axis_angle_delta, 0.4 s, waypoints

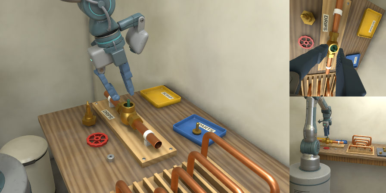R 463 -42 123, 29 -3 -96, 95 -9 29, 28. Camera 164 -662 458, 44 77 -46, 87 -49 0

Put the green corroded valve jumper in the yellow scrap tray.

position: 0.3 -0.4 -0.2; rotation: 0.13 -0.41 -0.90 0.6
